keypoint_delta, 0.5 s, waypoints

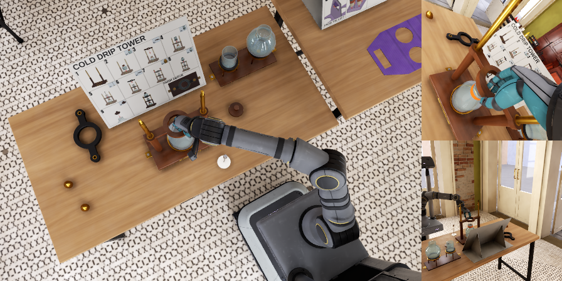R -80 1006 280, 0 100 -3, -76 2 65, 20, tips 13 23 105, 19 56 104, 4 55 102. Base. Camera 1210, 0 97 24, 100 0 0

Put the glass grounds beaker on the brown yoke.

R499498500506500495496500504t500497500i500502501m500504503 B500500500
